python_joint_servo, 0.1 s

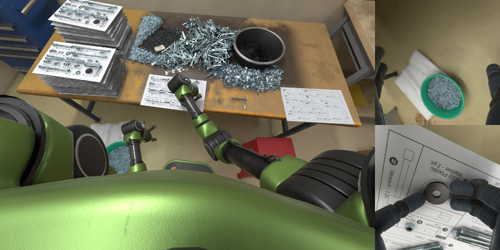R joints -37 24 73 -41 -102 -87, 539 38 754, 1 0 -100, -45 89 -1, 28, tips 0 -23 129, 12 22 131, -12 22 131. L joints 24 -22 107 16 -94 14, 358 300 640, 48 14 -87, -62 -65 -45, 126, tips 0 75 145, 12 -74 147, -12 -74 147. Torso joints 553. Camera 88 7 1533, 36 4 -93, 11 -99 0
right.servo_j([-0.650, 0.423, 1.282, -0.711, -1.788, -1.513])
right.gripper.move(0.028)
right.move_thumb(0.000, -0.023, 0.129)
right.move_index(0.012, 0.022, 0.131)
right.move_middle(-0.012, 0.022, 0.131)
left.servo_j([0.414, -0.382, 1.866, 0.276, -1.639, 0.247])
left.gripper.move(0.126)
left.move_thumb(0.000, 0.075, 0.145)
left.move_index(0.012, -0.074, 0.147)
left.move_middle(-0.012, -0.074, 0.147)
torso.move(0.553)

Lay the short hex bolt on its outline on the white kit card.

right.servo_j([-0.647, 0.417, 1.334, -0.717, -1.808, -1.546])
right.move_thumb(0.000, -0.023, 0.130)
